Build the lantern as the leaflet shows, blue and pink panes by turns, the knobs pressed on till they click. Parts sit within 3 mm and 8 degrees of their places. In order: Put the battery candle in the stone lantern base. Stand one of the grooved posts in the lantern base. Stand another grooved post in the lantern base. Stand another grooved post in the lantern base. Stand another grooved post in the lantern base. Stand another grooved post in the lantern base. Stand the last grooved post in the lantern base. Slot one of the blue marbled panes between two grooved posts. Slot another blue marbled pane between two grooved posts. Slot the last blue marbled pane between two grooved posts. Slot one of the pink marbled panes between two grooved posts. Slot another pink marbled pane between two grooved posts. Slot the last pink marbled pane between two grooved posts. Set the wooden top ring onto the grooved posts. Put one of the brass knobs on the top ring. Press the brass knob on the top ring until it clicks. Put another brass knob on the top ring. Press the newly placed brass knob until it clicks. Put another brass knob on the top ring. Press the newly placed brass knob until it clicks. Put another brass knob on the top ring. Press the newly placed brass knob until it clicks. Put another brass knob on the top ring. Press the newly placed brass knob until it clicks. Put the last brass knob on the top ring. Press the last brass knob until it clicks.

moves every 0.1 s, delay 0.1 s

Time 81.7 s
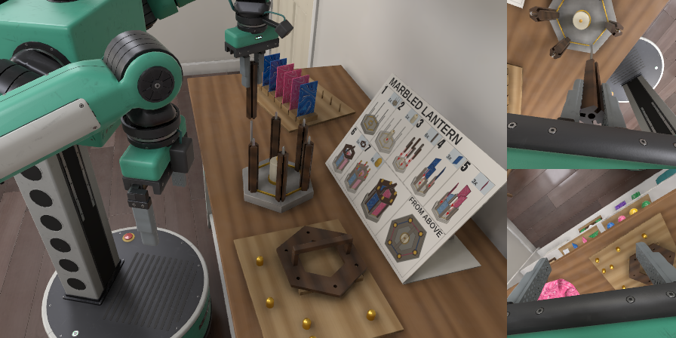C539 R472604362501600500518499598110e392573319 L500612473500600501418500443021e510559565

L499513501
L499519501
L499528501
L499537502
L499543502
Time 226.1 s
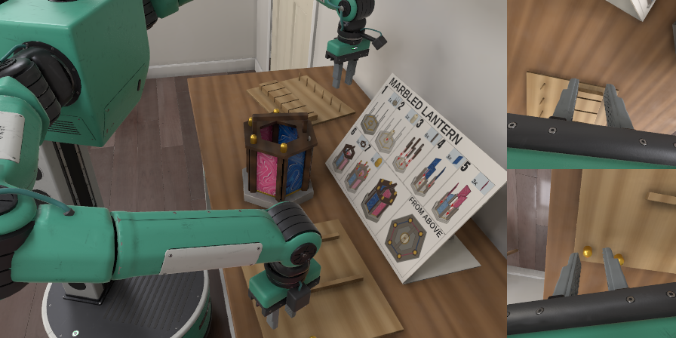C539 R516665355500600501582499557029e433579324 L563636522499600500415499447033e502568590

hold
hold
hold
R499499501
R499500501
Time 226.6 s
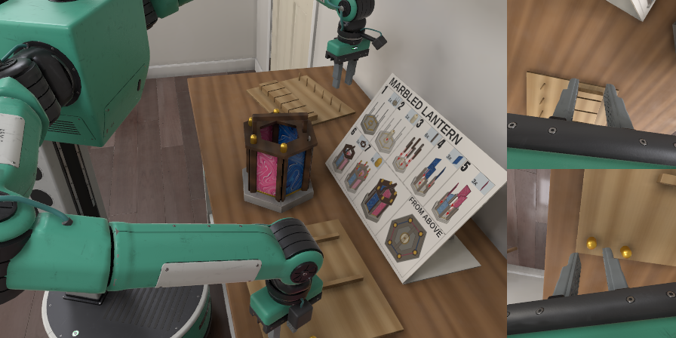C539 R517667351501600501582499557029e432580324 L563636522499600500415499447033e502568590

R499507501
R499514501
R499521501e511504504
R499523501
R500518501
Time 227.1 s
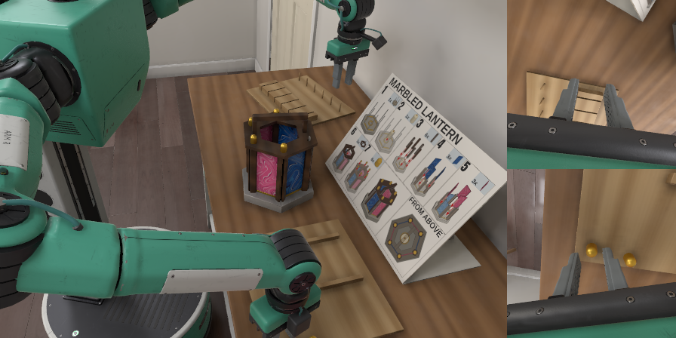C539 R517676352500600501582499557029e435582325 L563636522499600500415499447033e502568590

R499511500
R499504500
R499501501
hold
R499499501500500500471
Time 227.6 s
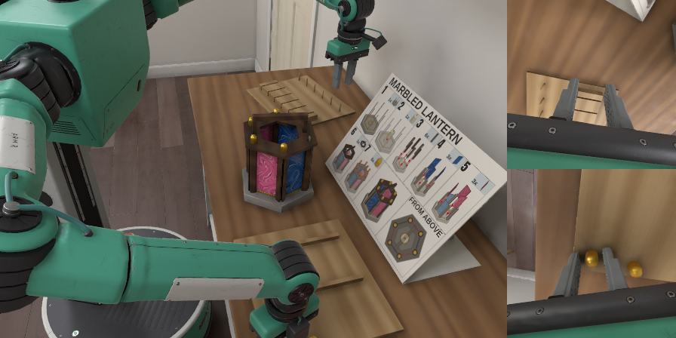C539 R517679352501600501582499557029e436583325 L563636522499600500415499447033e502568590

hold
hold
hold
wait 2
R500489501
R500479503
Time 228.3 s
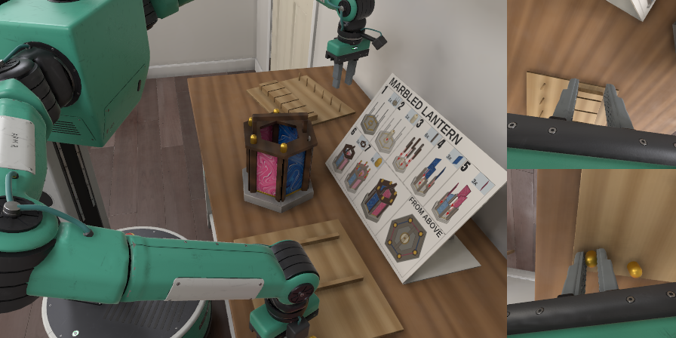C539 R517678352500600501582499557015e435583325 L563636522499600500415499447033e502568590

R501469515
R503464528
R505462538
R506461543e519482511
R505462544e519480512
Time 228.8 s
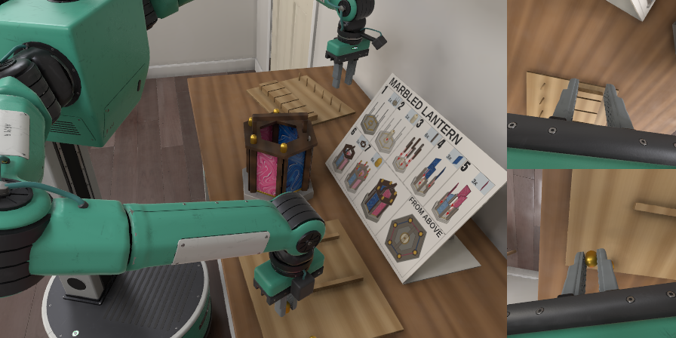C539 R519662364501600500582499557015e436578326 L563636522499600500415499447033e502568590

R505462544e519480513
R505463544
R506463544
R506464545
R505466545e524481521
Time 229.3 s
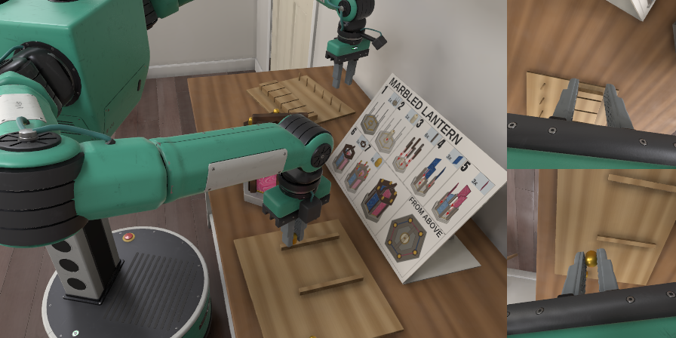C539 R522641390500600501582499557015e448566335 L563636522499600500415499447033e502568590

R506468547e526479525
R506470549
R507474551
R506478552
R507481553500500500500e529485535
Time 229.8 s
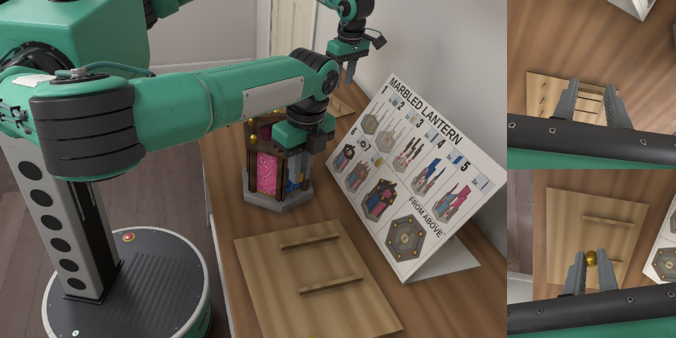C539 R525626416500600501582500557015e461556349 L563636522499600500415499447033e502568590

R507483554e529486538
R507486555e528489540
R506491556e527493541
R507494556
R507496556
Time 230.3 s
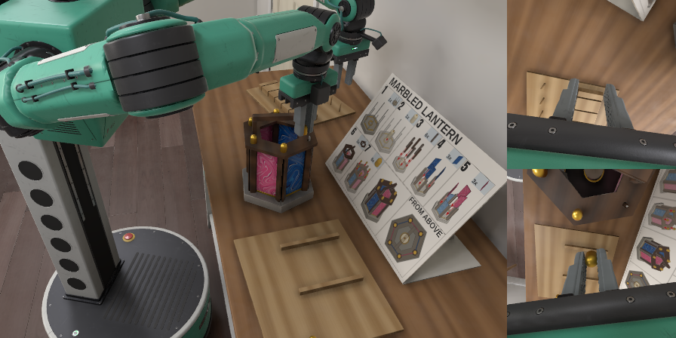C539 R529620443500600500582500557015e473551366 L563636522499600500415499447033e502568590

R507498556
R507500555e522501548
R506507550500500499500
R505514543
R502518526
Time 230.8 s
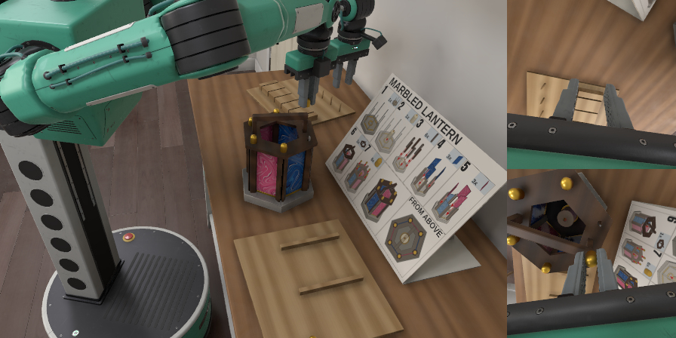C539 R533622471500600500582500557015e485550390 L563636522499600500415499447033e502567590

R500517510
R499511500
hold
hold
hold
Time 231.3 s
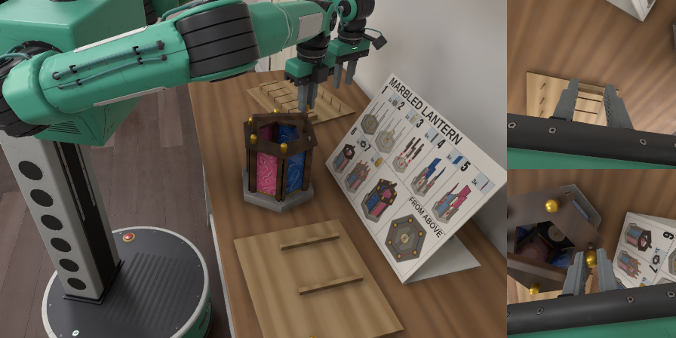C539 R533628476500600500582499557015e488555396 L563636522499600500415499448033e502567590

hold
R499499499
R499499498
hold
R498499498
hold
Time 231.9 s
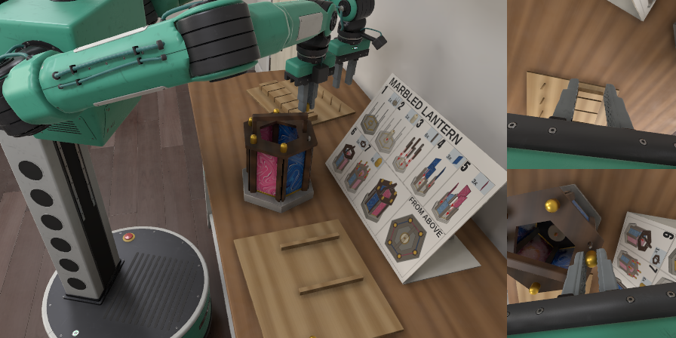C539 R533628476500600500582500557015e488555396 L563636522499600500415499447033e502567590

hold
R499499499
R499502499
R499508499
R498512499
R498513499
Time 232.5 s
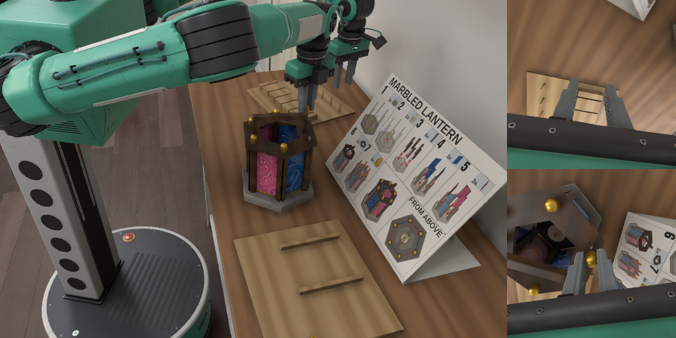C539 R533631476500600500582500557015e489556396 L563636522499600500415499447033e502567590

R498511499
R498509500
R498507500
R499506499
R499505499500500500510
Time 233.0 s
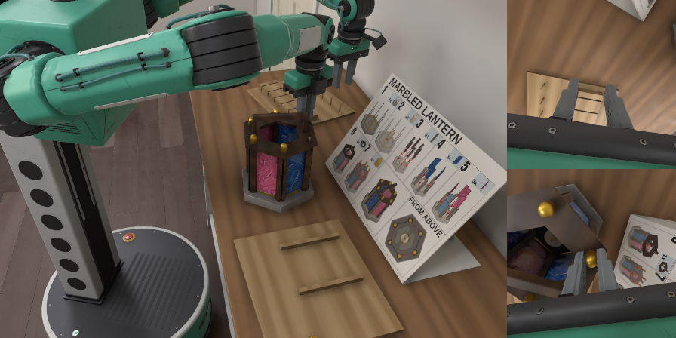C539 R533636476500600500582500557015e489558396 L563636522499600500415499447033e502567590

R499502499500500500506
hold
hold
R499496499e499497502
R499491499
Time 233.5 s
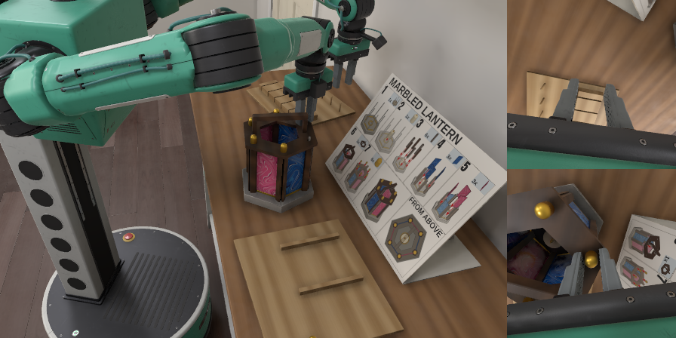C539 R533637476500600500582500557021e490559396 L563636522499600500415499447033e502567590

R498487500
R498487500
R499490499
hold
R499498499
